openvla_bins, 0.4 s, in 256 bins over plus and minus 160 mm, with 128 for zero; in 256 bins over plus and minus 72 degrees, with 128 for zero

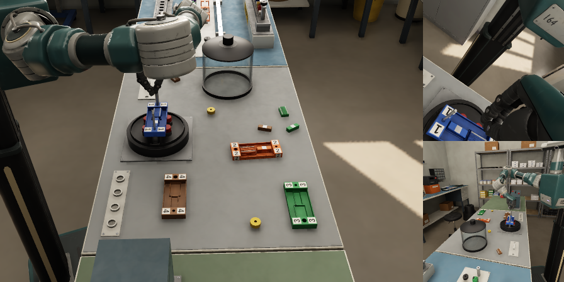R -157 -138 1176, 0 77 64, -100 2 -2, 0, tips 15 42 123, 24 50 125, 6 49 125, -10 40 63, -21 39 57. Base. Camera 832, 0 -76 -65

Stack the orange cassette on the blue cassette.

153 131 124 128 114 117 143 128 96 130 131 160 130 128 156 130 128 129 130 128 128 130 128 128 128
